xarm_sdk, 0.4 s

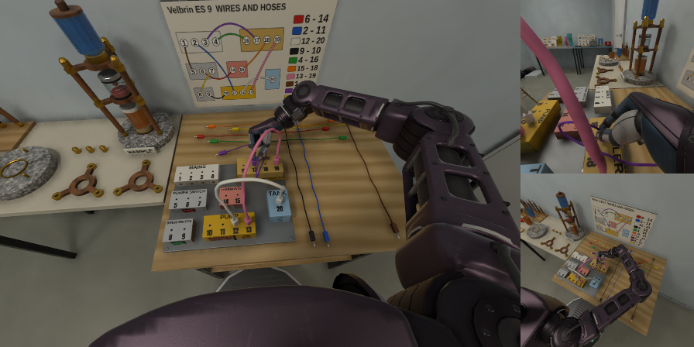R 450 -22 94, -60 26 -75, 38 92 1, 0, tips 14 32 105, 15 43 106, 6 37 54, -8 34 49, -18 33 44. Base. Head -5 57. Camera 119 -7 518, 54 -4 -84, -8 -100 0
arm.set_servo_cartesian([449.5, -21.6, 93.8, 179.4, -41.1, 157.9])
arm.set_gripper_position(0)
arm.move_thumb(13.6, 31.6, 105.2)
arm.move_index(15.0, 43.0, 105.6)
arm.move_middle(5.6, 36.9, 54.0)
arm.move_ring(-8.4, 33.9, 49.2)
arm.move_little(-17.9, 33.3, 44.3)
base.move(0.0, 0.0, 0.0)
head.move(-4.8, 57.3)

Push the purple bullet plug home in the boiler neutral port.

arm.set_servo_cartesian([449.5, -19.6, 93.6, 180.0, -41.0, 157.6])
arm.move_thumb(14.6, 53.5, 96.2)
arm.move_index(17.0, 23.0, 96.6)
arm.move_middle(5.6, 37.9, 53.5)
arm.move_ring(-8.4, 35.3, 47.4)
arm.move_little(-18.1, 35.0, 42.4)
base.move(-0.2, 0.1, 0.0)
head.move(-4.9, 57.2)
